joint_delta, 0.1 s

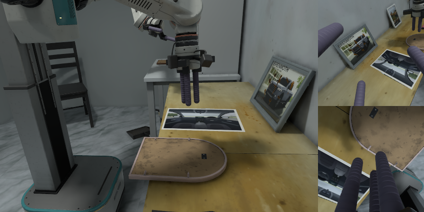R joints 100 52 58 84 68 81 -160, 669 -406 152, 5 -13 -99, -21 -97 11, 26. L joints 118 52 35 129 -64 41 132, 599 58 338, 67 -72 -14, -74 -68 -5, 116. Torso joints 809. Camera 651 -1023 376, -11 93 -36, 99 10 -5

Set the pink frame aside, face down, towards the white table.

R505521495535472477526503 L501500500501501501499500
